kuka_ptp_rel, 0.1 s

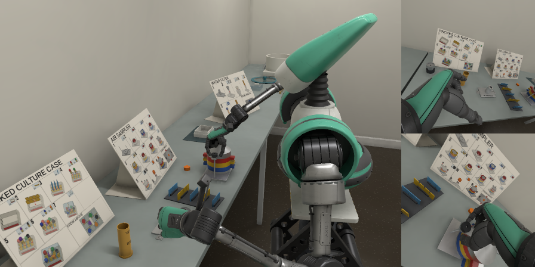R joints 23 106 -48 130 48 -38 63, 378 -387 130, -1 -2 -100, 99 -12 -1, 20, tips 15 22 124, 16 72 125, 7 44 66, -9 40 58, -21 40 53. L joints -6 26 36 122 86 -86 21, 377 284 242, 0 -82 -57, -100 1 -1, 68, tips 15 9 124, 15 -103 125, 6 -44 74, -10 -40 66, -21 -39 60. Torso joints 349. Base. Camera 154 1136 828, 17 -92 -36, -98 -18 -1

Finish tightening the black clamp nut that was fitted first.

R: PTP_REL {A1 -4.80, A2 2.09, A3 3.35, A4 -1.83, A5 9.82, A6 5.90, A7 -13.05}
R: GRIP(24.5)
R: SET_middle({middle_x 0.0, middle_y -0.1, middle_z 1.8})
R: SET_little({little_x 0.1, little_y -0.2, little_z 1.9})
L: PTP_REL {A1 -0.03, A2 -0.01, A3 0.06, A4 0.02, A5 0.04, A6 -0.02, A7 -0.01}
L: GRIP(67.6)
